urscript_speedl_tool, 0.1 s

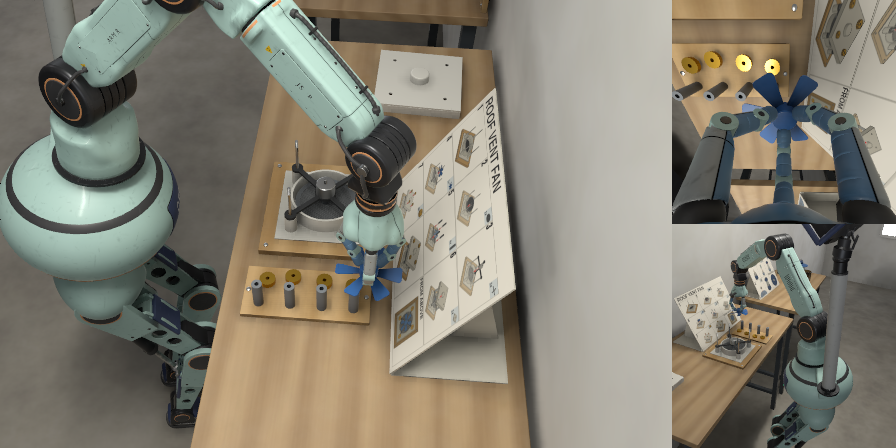R 65 933 697, -2 100 0, 83 1 -56, 21, tips 0 -17 145, 16 10 145, -17 10 146. Base. Camera 1071, 1 77 64, 100 -1 0

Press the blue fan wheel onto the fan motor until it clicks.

speedl(in_tool([0.000, 0.000, 0.000, 0.00, 0.00, 0.00]), a=5)
rq_move(223)
set_thumb([0.000, 0.000, 0.000])
set_index([0.000, 0.000, 0.000])
set_middle([0.000, 0.000, 0.000])
set_base([0.008, 0.149, 0.00])
